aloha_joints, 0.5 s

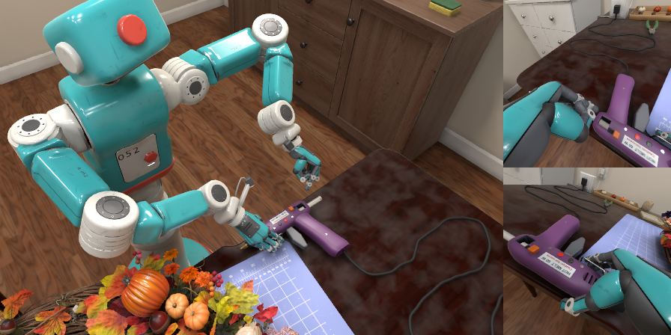R joints 95 0 -115 95 -153 52 -38, 354 150 20, 0 59 -81, 100 0 0, 56, tips 10 -4 81, 14 64 84, 4 61 83, -8 65 80, -18 64 70. L joints 19 100 -29 134 -144 49 -38, 348 257 83, 48 -47 -74, -55 -82 17, 0, tips 14 -29 53, 12 -30 82, 4 -29 49, -7 -26 44, -15 -25 39. Torso joints 245. Camera 670 -154 728, -51 41 -75, 62 78 0
[0.326, 1.743, -0.504, 2.346, -2.514, 0.853, -0.665, 0.00, 0.014, -0.029, 0.053, 0.012, -0.030, 0.082, 0.004, -0.029, 0.049, -0.007, -0.026, 0.044, -0.015, -0.025, 0.039, 1.651, -0.001, -2.000, 1.660, -2.674, 0.907, -0.671, 0.89, 0.010, -0.004, 0.081, 0.014, 0.064, 0.084, 0.004, 0.061, 0.083, -0.008, 0.065, 0.080, -0.018, 0.064, 0.070, 0.245]

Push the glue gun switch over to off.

[0.361, 1.835, -0.504, 2.328, -2.417, 0.781, -0.692, 0.00, 0.014, -0.030, 0.053, 0.012, -0.031, 0.082, 0.004, -0.029, 0.049, -0.007, -0.026, 0.044, -0.015, -0.025, 0.039, 1.651, -0.001, -2.000, 1.660, -2.674, 0.906, -0.671, 1.00, 0.010, -0.008, 0.082, 0.014, 0.070, 0.082, 0.003, 0.070, 0.083, -0.008, 0.071, 0.081, -0.019, 0.069, 0.067, 0.245]
